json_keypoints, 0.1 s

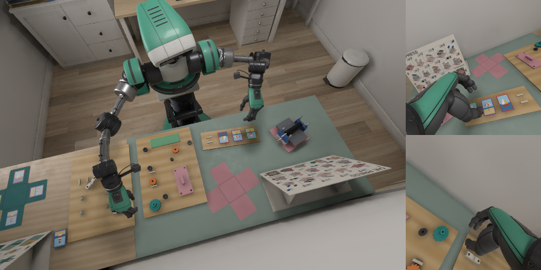R 707 -348 173, 0 0 -100, 100 -4 0, 29, tips 15 25 124, 23 68 126, 6 69 125, -10 40 67, -22 39 60. L 471 253 211, 0 -31 -95, -100 0 0, 43, tips 15 -17 125, 24 -76 125, 6 -76 126, -10 -40 66, -21 -39 59. Base. Camera 894 -66 1021, -42 10 -90, 31 95 -4
{"right": {"points": [706.9, -348.2, 292.5, 682.8, -346.8, 172.5, 731.4, -348.6, 172.6], "thumb": [15.0, 25.0, 124.2], "index": [23.4, 68.4, 125.6], "middle": [6.4, 68.9, 125.0], "ring": [-9.8, 40.4, 66.5], "little": [-21.6, 39.2, 59.9]}, "left": {"points": [471.5, 290.8, 324.8, 439.3, 253.2, 211.0, 502.7, 253.3, 210.7], "thumb": [15.2, -17.5, 124.8], "index": [23.8, -75.7, 125.2], "middle": [6.1, -76.2, 125.7], "ring": [-9.9, -39.9, 66.4], "little": [-21.3, -38.8, 59.2]}, "base": [0.0, 0.0, 0.000]}

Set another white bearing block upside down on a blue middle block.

{"right": {"points": [705.7, -345.9, 293.9, 681.8, -344.9, 173.9, 730.4, -346.7, 174.0], "thumb": [15.3, 24.8, 124.2], "middle": [6.3, 69.0, 125.0], "ring": [-9.8, 40.4, 66.6], "little": [-21.4, 39.2, 60.0]}, "left": {"points": [470.1, 293.1, 324.8, 438.2, 255.2, 211.0, 501.6, 255.3, 210.8], "thumb": [15.3, -17.5, 124.8], "index": [23.8, -76.0, 126.0], "ring": [-9.9, -39.9, 66.6], "little": [-21.1, -38.8, 59.0]}, "base": [6.6, -37.0, -0.044]}
